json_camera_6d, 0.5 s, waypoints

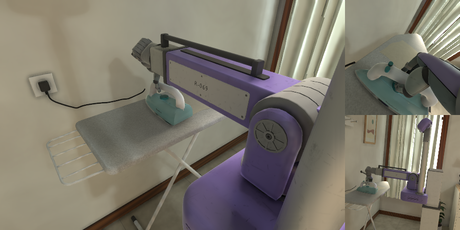R -43 -119 944, -9 78 62, 76 -35 55, 18, tips 15 30 122, 21 66 123, 4 59 123, -13 60 120, -28 66 108. Camera 1386, -2 -85 -52
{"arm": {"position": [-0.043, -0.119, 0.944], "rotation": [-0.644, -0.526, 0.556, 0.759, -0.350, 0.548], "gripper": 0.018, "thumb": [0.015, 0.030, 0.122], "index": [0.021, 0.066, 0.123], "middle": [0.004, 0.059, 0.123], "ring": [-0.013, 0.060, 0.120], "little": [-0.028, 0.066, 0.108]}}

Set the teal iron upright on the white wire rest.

{"arm": {"position": [-0.044, -0.118, 0.944], "rotation": [-0.642, -0.527, 0.557, 0.761, -0.350, 0.547], "gripper": 0.000, "thumb": [0.020, 0.064, 0.106], "index": [0.020, 0.044, 0.117], "middle": [0.004, 0.051, 0.119], "ring": [-0.012, 0.054, 0.118], "little": [-0.028, 0.063, 0.108]}}
